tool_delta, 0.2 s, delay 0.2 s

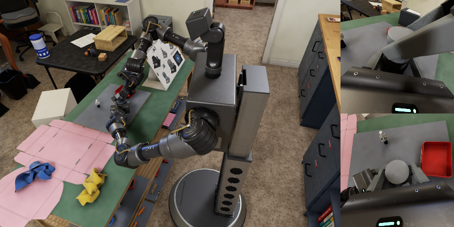R -351 876 1079, -63 76 15, 23 0 97, 70. L -349 929 1075, -12 34 93, 99 0 13, 72. Base. Camera 968, -3 69 72, 100 4 0

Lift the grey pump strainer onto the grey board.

R501500500500500500476 L498500501500500500474 B500500500
